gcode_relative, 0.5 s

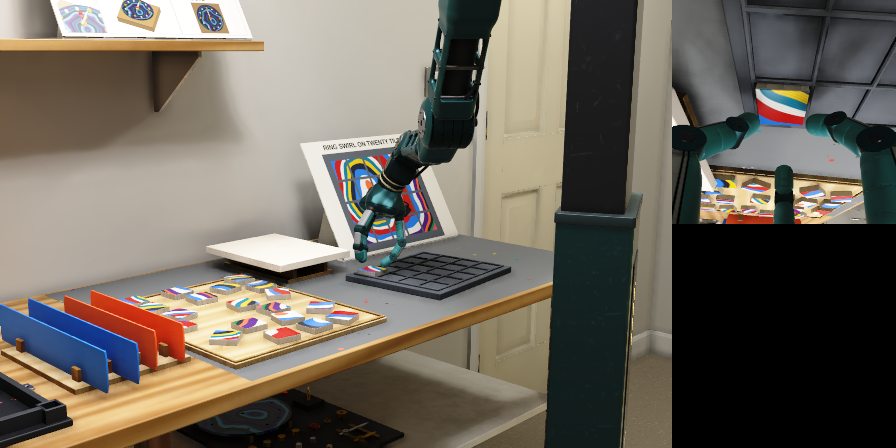R 364 -334 55, 13 34 -93, -71 69 15, 52, tips 0 -33 153, 27 15 153, -34 20 152. Base. Camera -217 1375 479, 35 -92 -19, -93 -36 0

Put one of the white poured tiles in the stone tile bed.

G91 G1 X20.3 Y124.6 Z38.1 A5.4 B1.4 C27.6 S57.1
M100 (thumb) 0.0 1.0 -0.9
M100 (middle) 4.3 -2.5 0.0
